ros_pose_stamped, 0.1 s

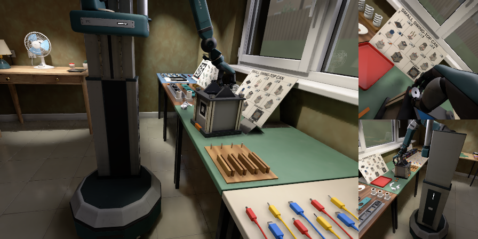R 71 603 901, 3 0 -100, 0 100 0, 15, tips 10 30 123, 25 61 125, 6 59 123. Base. Camera 1024 240 1095, -92 12 -36, 11 99 5
pose: {position: {x: 0.0713, y: 0.6027, z: 0.9011}, orientation: {x: -0.002, y: 1.000, z: 0.000, w: 0.017}}
gripper: {position: 0.0149}
thumb: {thumb_x: 0.0099, thumb_y: 0.0299, thumb_z: 0.1231}
index: {index_x: 0.0247, index_y: 0.0609, index_z: 0.1247}
middle: {middle_x: 0.0058, middle_y: 0.0587, middle_z: 0.1227}
base: {forward: 0.0000, left: 0.0000, turn_left: 0.000}

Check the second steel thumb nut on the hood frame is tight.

pose: {position: {x: 0.0725, y: 0.6043, z: 0.9021}, orientation: {x: 0.124, y: 0.989, z: 0.011, w: -0.074}}
gripper: {position: 0.0003}
thumb: {thumb_x: 0.0183, thumb_y: 0.0447, thumb_z: 0.1182}
index: {index_x: 0.0227, index_y: 0.0539, index_z: 0.1217}
middle: {middle_x: 0.0058, middle_y: 0.0563, middle_z: 0.1217}
base: {forward: -0.0001, left: 0.0000, turn_left: 0.000}
